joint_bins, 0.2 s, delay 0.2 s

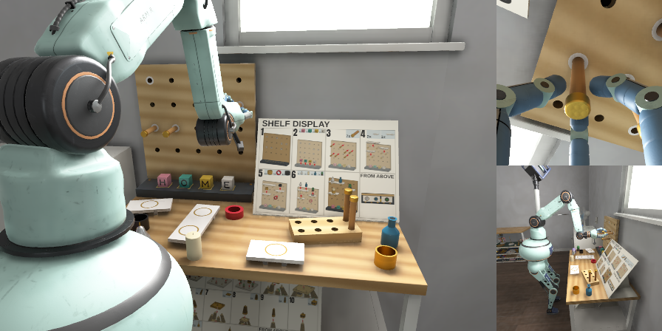R joints 14 46 118 -14 -82 -80, 638 -101 301, 100 0 2, 0 99 10, 25, tips 0 -22 146, 17 10 146, -17 10 146. Torso joints 301. Base. Camera -424 -311 502, 93 15 -33, 15 -99 -2

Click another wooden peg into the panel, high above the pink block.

130 126 138 126 120 127 59 128 128 128 128 128 128 128 128 128 128 128 128 128
